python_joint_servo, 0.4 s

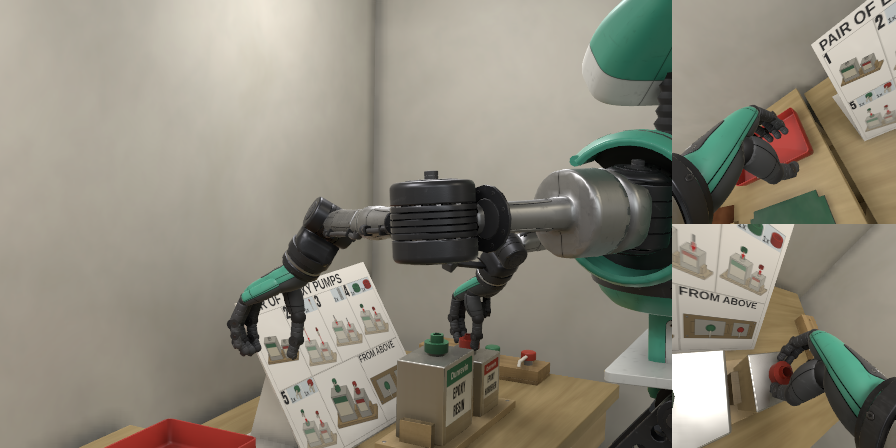R joints 41 64 -61 123 26 -90 96, 429 -276 148, 0 -1 -100, 77 -64 1, 37, tips 15 20 125, 24 71 125, 6 73 125, -10 43 56, -22 42 51. L joints 97 63 -103 110 -122 59 -120, 528 247 245, -1 0 -100, -100 -5 1, 48, tips 15 -16 124, 21 -78 125, 4 -79 125, -12 -79 122, -27 -81 109. Torso joints 344. Base. Camera -282 1525 674, 48 -86 -16, -87 -48 1
right.servo_j([0.713, 1.110, -1.058, 2.152, 0.445, -1.572, 1.673])
right.gripper.move(0.037)
right.move_thumb(0.015, 0.020, 0.125)
right.move_index(0.024, 0.071, 0.125)
right.move_middle(0.006, 0.073, 0.125)
right.move_ring(-0.010, 0.043, 0.056)
right.move_little(-0.022, 0.042, 0.051)
left.servo_j([1.692, 1.108, -1.798, 1.915, -2.137, 1.031, -2.097])
left.gripper.move(0.048)
left.move_thumb(0.015, -0.016, 0.124)
left.move_index(0.021, -0.078, 0.125)
left.move_middle(0.004, -0.079, 0.125)
left.move_ring(-0.012, -0.079, 0.122)
left.move_little(-0.027, -0.081, 0.109)
torso.move(0.344)
base.move(0.000, 0.000, 0.000)

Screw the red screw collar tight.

right.servo_j([0.695, 1.394, -1.068, 2.152, 0.745, -0.837, 0.847])
right.gripper.move(0.041)
right.move_thumb(0.015, 0.018, 0.125)
right.move_index(0.024, 0.074, 0.125)
right.move_middle(0.006, 0.075, 0.125)
right.move_ring(-0.010, 0.042, 0.060)
right.move_little(-0.022, 0.041, 0.054)
left.move_ring(-0.012, -0.078, 0.122)
